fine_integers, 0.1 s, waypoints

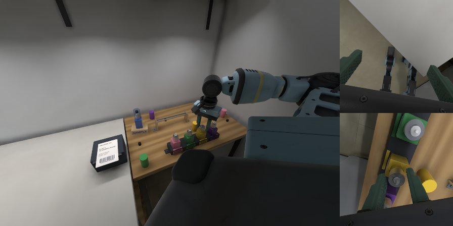R 274 -511 94, 1 0 -100, 100 -5 1, 34. L 442 134 272, 0 0 -100, 0 -100 0, 110. Head -57 34. Camera 183 -74 461, 45 -69 -57, -84 -54 0
27396,-51126,9371,22728,21592,36,3379,44210,13378,27203,31407,31,-4,11000,-10002,6012

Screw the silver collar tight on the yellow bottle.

27517,-51186,9439,19614,24486,-34,3379,44221,13373,27215,31408,33,-3,11000,-9990,6014
